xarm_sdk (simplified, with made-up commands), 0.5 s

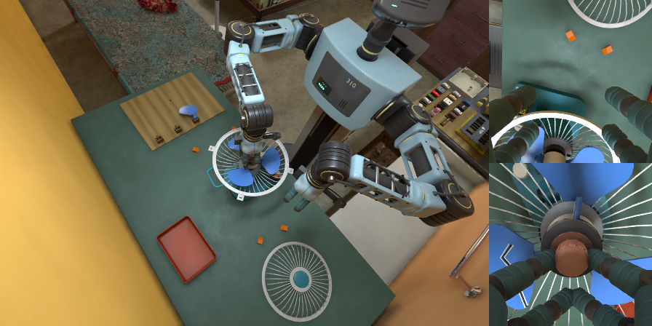R 480 -7 247, 0 0 -100, 44 90 0, 19, tips 18 -16 130, 19 19 131, -19 7 129, -19 -3 129. L 464 211 329, 0 0 -100, 99 17 0, 55, tips 19 35 131, 19 -36 131, -19 -36 131, -19 36 131. Base. Camera 781 246 971, -34 -29 -89, -80 59 11
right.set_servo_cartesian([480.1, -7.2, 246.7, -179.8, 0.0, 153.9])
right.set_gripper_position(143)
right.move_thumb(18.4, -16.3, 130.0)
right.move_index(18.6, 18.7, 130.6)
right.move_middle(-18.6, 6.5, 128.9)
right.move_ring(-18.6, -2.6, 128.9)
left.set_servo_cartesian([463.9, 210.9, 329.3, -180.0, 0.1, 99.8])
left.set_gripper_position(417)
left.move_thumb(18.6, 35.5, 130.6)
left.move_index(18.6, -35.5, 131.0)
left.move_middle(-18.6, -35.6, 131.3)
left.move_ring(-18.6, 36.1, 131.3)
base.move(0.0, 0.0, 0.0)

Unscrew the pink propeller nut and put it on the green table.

right.set_servo_cartesian([477.8, 14.4, 249.3, -179.8, -0.1, 221.1])
right.set_gripper_position(31)
right.move_thumb(18.4, 14.7, 111.3)
right.move_index(18.6, -26.3, 97.6)
right.move_middle(-18.6, -31.6, 95.4)
right.move_ring(-18.6, 33.8, 94.4)
left.set_servo_cartesian([463.8, 211.1, 329.3, -180.0, 0.1, 99.8])
left.set_gripper_position(419)
left.move_thumb(18.6, 35.7, 130.6)
left.move_index(18.6, -35.8, 131.0)
left.move_middle(-18.6, -35.7, 131.0)
left.move_ring(-18.6, 36.4, 131.4)
base.move(0.0, -0.2, 0.0)
